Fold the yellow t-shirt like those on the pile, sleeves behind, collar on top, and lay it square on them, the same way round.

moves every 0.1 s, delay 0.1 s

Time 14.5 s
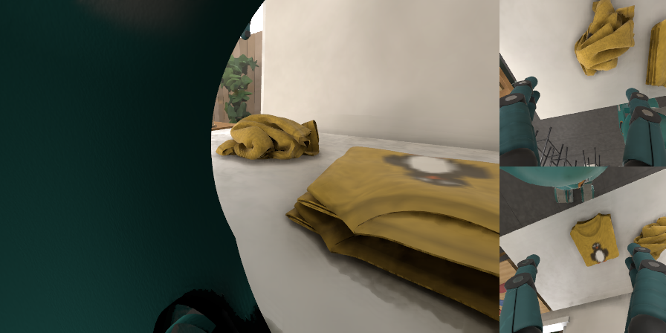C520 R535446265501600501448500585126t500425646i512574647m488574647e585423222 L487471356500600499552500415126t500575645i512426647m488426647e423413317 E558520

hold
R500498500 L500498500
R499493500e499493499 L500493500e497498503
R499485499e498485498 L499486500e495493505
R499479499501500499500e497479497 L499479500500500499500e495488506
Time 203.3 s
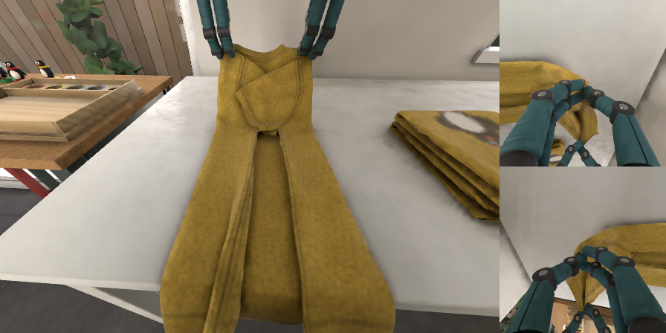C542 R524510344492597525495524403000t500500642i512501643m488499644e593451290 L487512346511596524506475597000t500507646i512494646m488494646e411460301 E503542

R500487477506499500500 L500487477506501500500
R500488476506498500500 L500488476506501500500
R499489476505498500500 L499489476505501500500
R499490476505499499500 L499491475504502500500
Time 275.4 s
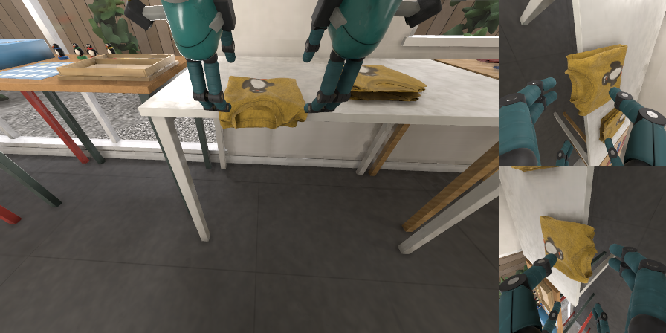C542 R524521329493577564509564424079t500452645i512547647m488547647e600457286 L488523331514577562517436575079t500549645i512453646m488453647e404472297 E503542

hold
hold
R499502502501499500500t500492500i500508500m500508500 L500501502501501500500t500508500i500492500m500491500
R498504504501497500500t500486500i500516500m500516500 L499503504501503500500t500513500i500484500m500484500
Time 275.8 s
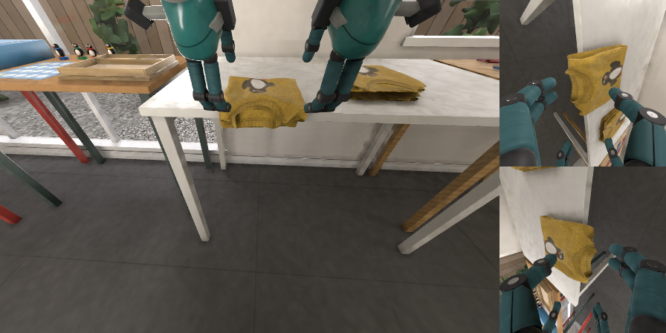C542 R524521330492576564509564424081t500451645i512548647m488549647e600457286 L488523332515577562518436575081t500550646i512452647m488452647e404472297 E503542

R497508508502496500500t500486500 L498506507502505499500t500513500
R496510510503495501500t500489500 L498508509503506499500t500509500
R496511510503494501500 L498509509503506499500t500505500
R497511510503494501500 L498508509503507499500
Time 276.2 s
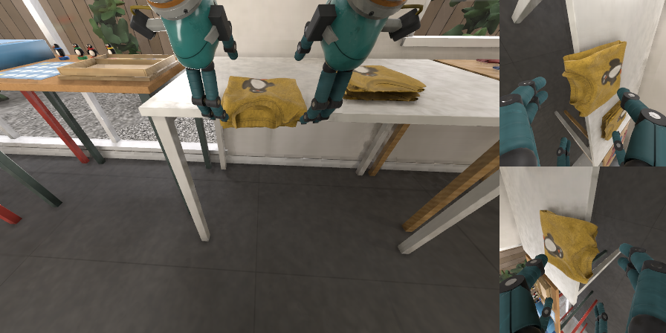C542 R522525334487574566515567427110t500436646i512562647m488563647e601460285 L487526335521574564523433571108t500563646i512437647m488437647e401474295 E503542

R497511510503495501500t500501500 L499509508503507499500
R497512509503495501500t500501500 L499511508503506499500
R498513509502496501500 L500511508502505499500
R499513508502497500500 L500512507502504499500
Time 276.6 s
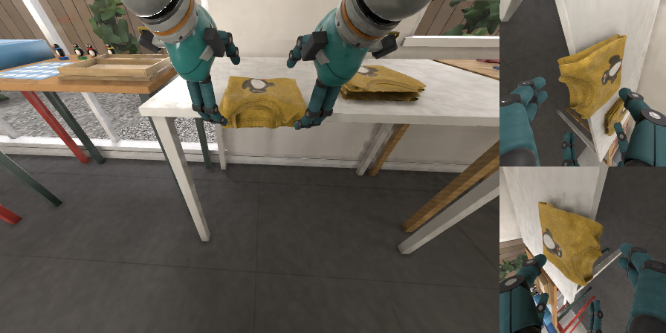C542 R521530338481571567519570431110t500436646i512563647m488563647e601464285 L487530339528572564528430566110t500564646i512437647m488437647e397476293 E503542

R499513507502498500500e498506501 L500513507
R499514506501498501500 L501514506501502500500
R499514506 L502514506501502500500
R500514506501499500500 L501514506501502499500
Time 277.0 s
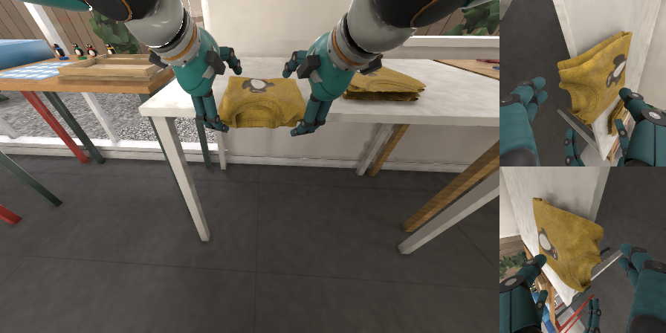C542 R520536341479570568520571433110t500436646i512563647m488563647e600468285 L488536342530570565530429564110t500564646i512437647m488437647e397479292 E503542

R500514506501498500500 L500514506501502499500e501505499
R500514507501498500500 L501514506
R500513508501499501500 L502512508501502499500
R500510510502499501500 L502511510502502499500
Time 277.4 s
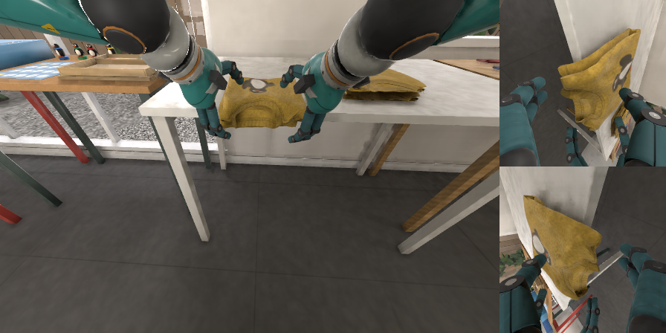C542 R520542344477569569521572434110t500436646i512563647m488563647e600472285 L488542345533569565531428562110t500564646i512437647m488437647e398482292 E503542

R499507512 L502508512
R499505514502499500500 L502505513501501500500
R499504515e495501503 L502503515501501499500
R499503515501500501500e494500503 L502502515501500499500
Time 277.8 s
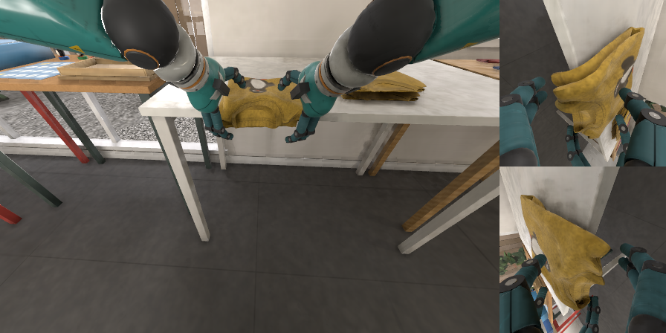C542 R520544350476567570522574436110t500436646i512563647m488563647e598474286 L489545350534567566531426560110t500564646i512437647m488437647e400483292 E503542

R499502515501500501500e495500503 L502502515501500499500
R500502514501500500500e495501502 L503501515502500500500
R500501511501500500500e496502502 L502501512
R500499508e498500502 L502499509
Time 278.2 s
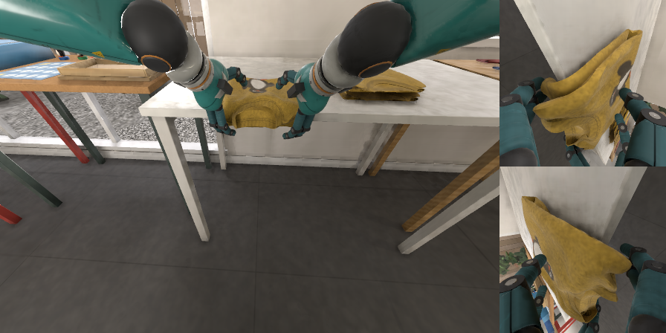C542 R519545356476566571521575438110t500436646i512563647m488563647e596475287 L490545356534566567531425558110t500564646i512437647m488437647e403484293 E503542

R500501504e499501501
Re499500500 L500499501500500499500
hold
hold
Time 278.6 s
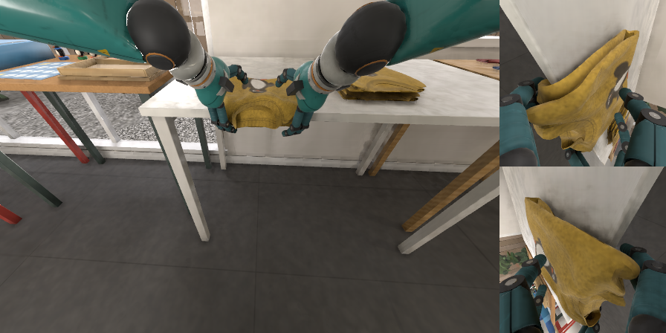C542 R519545357476566571521575438110t500436646i512563647m488563647e595475287 L490546357535566567530425558110t500564646i512437647m488437647e403484293 E503542

hold
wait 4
Rt500494500i500506500m500506500 L500501500t500508500i500492500m500492500
R500501500 L500503500t500507501i500491500m500491500
R500502500 L500504500t500507500
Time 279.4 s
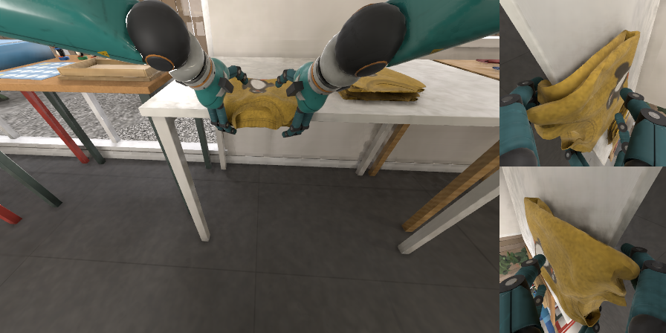C542 R519545357476566571521575438119t500431646i512567647m488568647e595475287 L490546357535566567530425558122t500570646i512431647m488431647e403484293 E503542

R500502500 L500503500
R500501500 L500503500
R500501500 L500503500
R500501500
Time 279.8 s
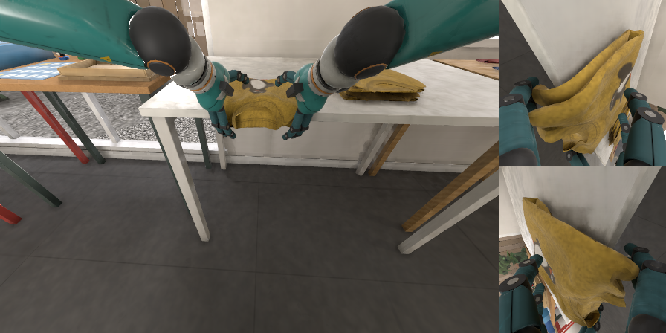C542 R520546357476566571521575438122t500430646i512569647m488569647e595475287 L490547357535566567530425558126t500573646i512428646m488428647e403485293 E503542

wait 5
Rt500501500 L500500501t500499500i500501500
R500499501t500503500i500499500m500499500 L500499504t500497501i500502501m500501501
R500498503t500509502i500495501m500494501 L500498506t500491502i500507502m500506502
R500498503t500504500i500496500m500496500 L500497505t500496500i500504500m500504500
